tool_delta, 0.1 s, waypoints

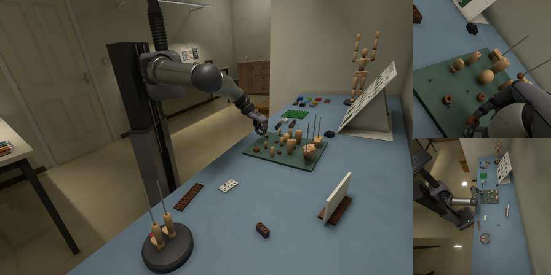R 210 373 830, 3 100 4, 85 0 -52, 6, tips 13 25 105, 13 50 106, 5 37 56, -9 35 50. Base. Camera 1143, -5 40 91, 99 12 0

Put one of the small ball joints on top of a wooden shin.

R421495472498500532494t501508498i502492497m500500501r500500500 B500500500
